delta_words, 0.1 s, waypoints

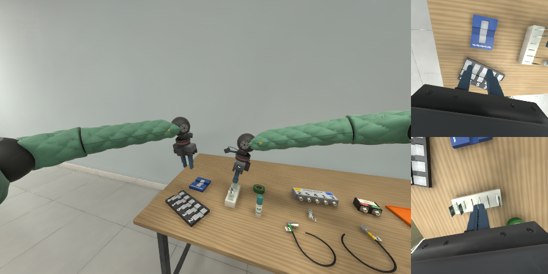R 152 397 619, -18 98 7, 40 1 92, 0. L -88 324 635, 13 99 10, 86 -6 -51, 31. Camera 496, 0 26 96, 100 0 0

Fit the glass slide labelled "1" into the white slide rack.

R left 4 down 8 away 1 tipnear 1 tipright 2 L away 1 tipaway 0
